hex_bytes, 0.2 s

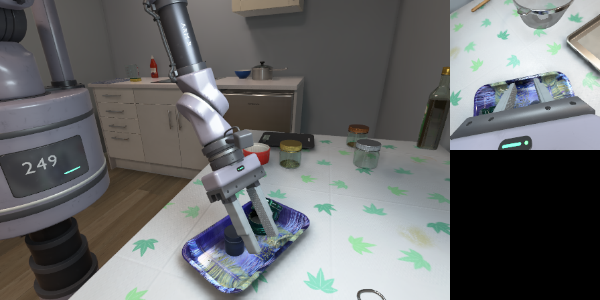R 55 309 350, 38 85 -37, -70 0 -72, 45. Camera 361, -1 37 93, 100 4 0

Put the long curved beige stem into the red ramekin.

7E580282A8067FE7F5E67
